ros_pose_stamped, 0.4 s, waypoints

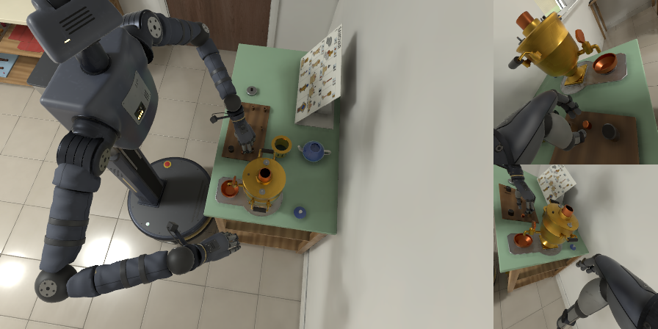R 428 -340 268, 0 0 -100, 73 68 0, 96, tips 15 -12 123, 21 106 124, 4 106 125, -13 107 122, -28 104 102. L 419 143 59, 6 -7 -100, -64 76 -9, 30, tips 15 -24 124, 24 -69 125, 6 -69 125, -10 -41 66, -22 -39 60. Base. Camera 542 -484 1313, -7 40 -92, 98 19 1
right_pose: {position: {x: 0.4285, y: -0.3404, z: 0.2680}, orientation: {x: 0.401, y: 0.916, z: 0.001, w: 0.001}}
right_gripper: {position: 0.0960}
right_thumb: {thumb_x: 0.0150, thumb_y: -0.0121, thumb_z: 0.1230}
right_index: {index_x: 0.0211, index_y: 0.1057, index_z: 0.1242}
right_middle: {middle_x: 0.0040, middle_y: 0.1063, middle_z: 0.1253}
right_ring: {ring_x: -0.0125, ring_y: 0.1067, ring_z: 0.1216}
right_little: {little_x: -0.0281, little_y: 0.1044, little_z: 0.1022}
left_pose: {position: {x: 0.4187, y: 0.1433, z: 0.0585}, orientation: {x: -0.342, y: 0.939, z: -0.042, w: 0.015}}
left_gripper: {position: 0.0298}
left_thumb: {thumb_x: 0.0149, thumb_y: -0.0244, thumb_z: 0.1244}
left_index: {index_x: 0.0236, index_y: -0.0693, index_z: 0.1251}
left_middle: {middle_x: 0.0061, middle_y: -0.0691, middle_z: 0.1253}
left_ring: {ring_x: -0.0097, ring_y: -0.0406, ring_z: 0.0659}
left_little: {little_x: -0.0216, little_y: -0.0389, little_z: 0.0600}
base: {forward: 0.0000, left: 0.0000, turn_left: 0.000}

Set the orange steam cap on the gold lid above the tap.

right_pose: {position: {x: 0.4284, y: -0.3404, z: 0.2681}, orientation: {x: 0.401, y: 0.916, z: 0.001, w: 0.001}}
right_thumb: {thumb_x: 0.0149, thumb_y: -0.0120, thumb_z: 0.1231}
right_index: {index_x: 0.0211, index_y: 0.1056, index_z: 0.1243}
right_ring: {ring_x: -0.0126, ring_y: 0.1067, ring_z: 0.1216}
left_pose: {position: {x: 0.4187, y: 0.1389, z: 0.0274}, orientation: {x: -0.342, y: 0.939, z: -0.042, w: 0.015}}
left_gripper: {position: 0.0295}
left_thumb: {thumb_x: 0.0148, thumb_y: -0.0247, thumb_z: 0.1245}
left_index: {index_x: 0.0235, index_y: -0.0694, index_z: 0.1251}
left_middle: {middle_x: 0.0061, middle_y: -0.0699, middle_z: 0.1251}
left_ring: {ring_x: -0.0105, ring_y: -0.0406, ring_z: 0.0659}
left_little: {little_x: -0.0214, little_y: -0.0389, little_z: 0.0601}
